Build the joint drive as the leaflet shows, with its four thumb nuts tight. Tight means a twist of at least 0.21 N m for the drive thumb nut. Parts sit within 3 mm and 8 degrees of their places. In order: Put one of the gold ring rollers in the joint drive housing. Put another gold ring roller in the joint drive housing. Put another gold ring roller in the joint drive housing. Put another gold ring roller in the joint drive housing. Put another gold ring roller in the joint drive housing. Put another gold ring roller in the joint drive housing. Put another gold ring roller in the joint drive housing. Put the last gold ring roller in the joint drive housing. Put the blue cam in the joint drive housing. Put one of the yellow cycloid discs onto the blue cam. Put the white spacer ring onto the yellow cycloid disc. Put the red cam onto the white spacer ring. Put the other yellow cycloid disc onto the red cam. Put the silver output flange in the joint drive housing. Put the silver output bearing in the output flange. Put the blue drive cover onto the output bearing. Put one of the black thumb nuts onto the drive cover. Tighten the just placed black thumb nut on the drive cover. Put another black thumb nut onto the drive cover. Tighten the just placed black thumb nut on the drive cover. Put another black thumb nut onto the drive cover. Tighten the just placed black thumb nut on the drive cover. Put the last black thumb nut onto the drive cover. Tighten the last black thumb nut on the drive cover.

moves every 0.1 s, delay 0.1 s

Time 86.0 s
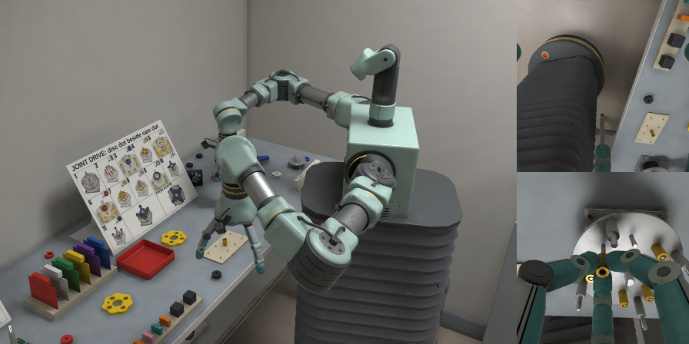C528 R477723655500600500585500552006t500489646i510505646m490505646e523656707 L488684505500600500401500483142t500582647i571459647m429459647e528650452

R501506501
R501506500
R501507500
R501507500
R501506501
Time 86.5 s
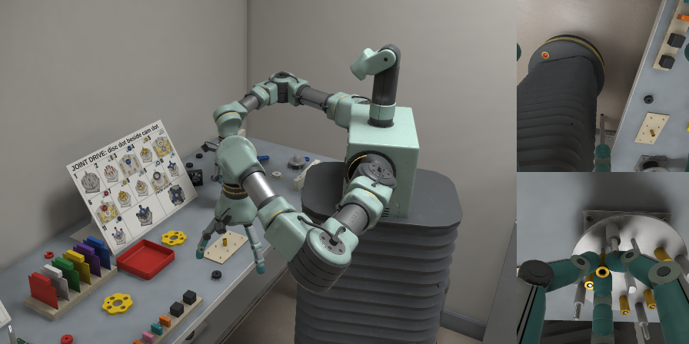C528 R477726655500600500585500552006t500489646i510505646m490505646e523658707 L488684505500600500401500483142t500582647i571459647m429459647e528650452

R501506501
R501506501
R501506501
hold
R501502501
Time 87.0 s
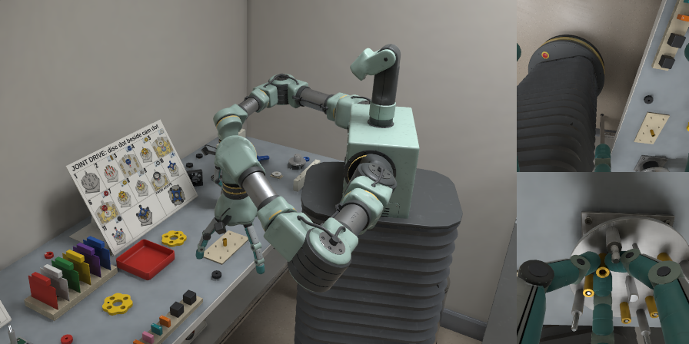C528 R477729655500600500585500552006t500489646i510505646m490505646e523660707 L488684505500600500401500483142t500582647i571459647m429459647e528650452

hold
hold
hold
Rt500508496i491494495m509494495
Rt500503499i497498499m503498499
Rt500499500i501500500m499500500
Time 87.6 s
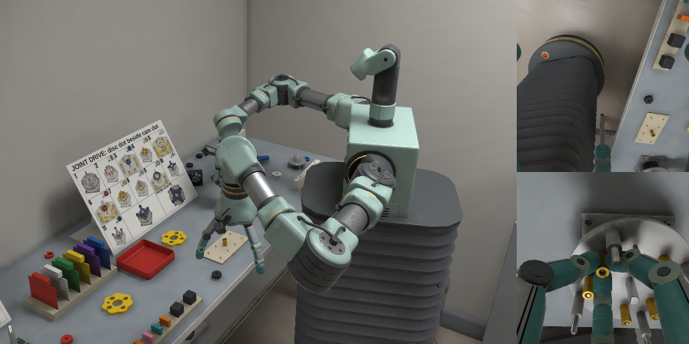C528 R477730655500600500585500552007t500488646i510505646m490505646e523660707 L488684504500600500401500483142t500582647i571459647m429459647e528650452

Rt500498500i502501500m498501500
Rt500497499i503501499m498502499
hold
hold
R501498500i501501500m498501500
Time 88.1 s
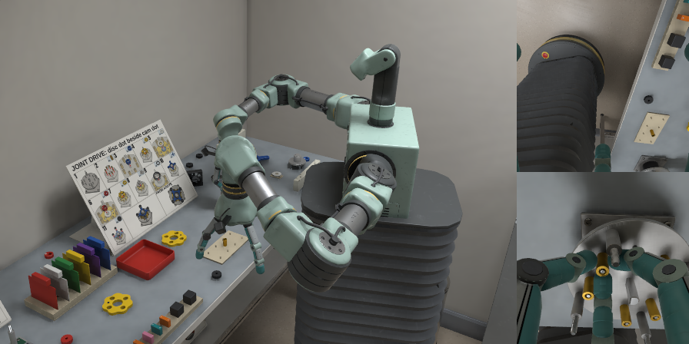C528 R477730655500600500585500552014t500485645i513507646m487508646e523660707 L488684505500600500401500483142t500582647i571459647m429459647e528650452

Rt500499501
Ri501501501
Rt500499501
hold
R501498501
R501494501
R501489501
R501486500
R501484500
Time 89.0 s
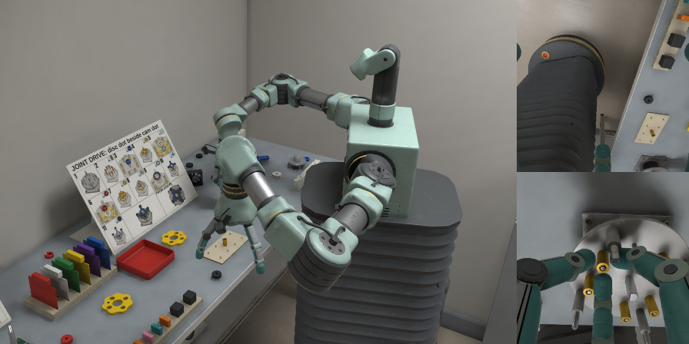C528 R477728655500600500585500552017t500484646i514508647m486508646e523659707 L488684505500600500401500483142t500582647i571459647m429459647e528650452

R502478500
R501471497
R501468487
R501473473t500499500i500501500m499500500
R501482455
